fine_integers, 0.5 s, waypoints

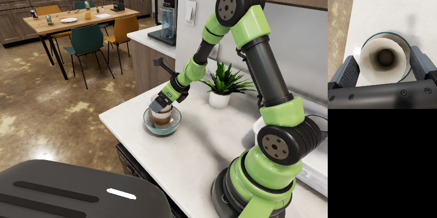R 374 -22 142, 56 20 -81, 34 -94 0, 94. Camera -6 311 531, 56 -51 -65, -67 -74 0
37447,-2209,14189,-28426,-5042,-9317,9394

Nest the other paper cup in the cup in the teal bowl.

37354,-2171,16329,-28425,-5033,-9317,9367
